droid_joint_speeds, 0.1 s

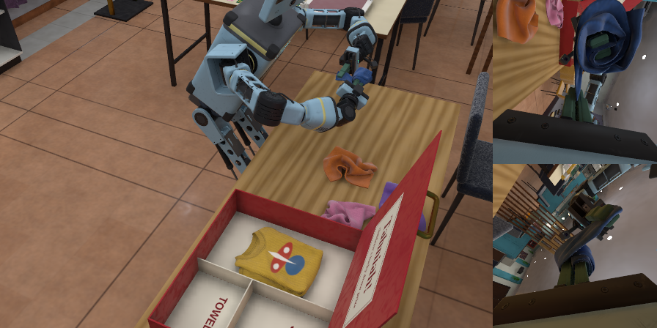R joints 132 47 -119 102 -136 -47 -101, 518 -60 1093, 3 98 19, -86 -8 50, 4. L joints 113 38 -82 111 -38 31 31, 437 -49 1075, -14 -97 -21, -8 -20 98, 3. Torso joints 383. Base. Camera 785 -1650 2056, -32 67 -67, 90 43 0

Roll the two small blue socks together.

[0.07, -0.03, -0.11, 0.00, 0.02, 0.00, 0.37, 1.00, 0.09, 0.03, -0.06, 0.05, 0.27, -0.15, 0.54, 1.00, 0.000, 0.000, 0.000, 0.00]
